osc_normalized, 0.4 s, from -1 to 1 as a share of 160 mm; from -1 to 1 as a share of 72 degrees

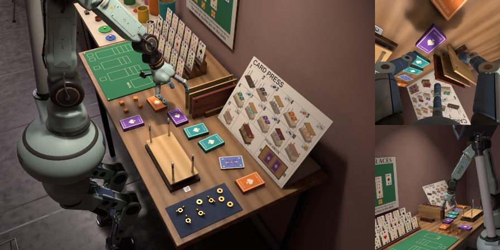R 358 -77 130, 35 -19 -92, 90 32 28, 94, tips 0 -55 147, 48 28 147, -48 28 147. Base. Camera -105 -1112 1079, 32 63 -71, 89 -45 0

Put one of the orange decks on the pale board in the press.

[-0.108, 0.488, -0.237, 0.120, 0.198, -0.119, -0.32, 0.000, 0.000, 0.000, 0.000, 0.000, 0.000, 0.000, 0.000, 0.000, 0.000, 0.000, 0.000]
